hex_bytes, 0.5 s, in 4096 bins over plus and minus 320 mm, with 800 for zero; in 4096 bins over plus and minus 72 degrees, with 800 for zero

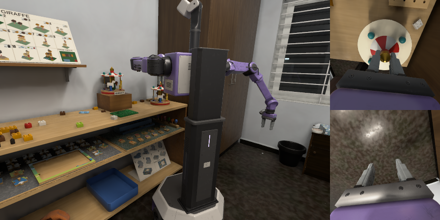R 868 468 1356, 0 100 0, -47 0 88, 60. L -38 146 1574, 0 100 0, 70 0 71, 29. Base. Camera 1120, 1 24 97, 100 -3 0

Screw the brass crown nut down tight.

8008008008008008005C98008008007FD7FCD8AFFF800800800
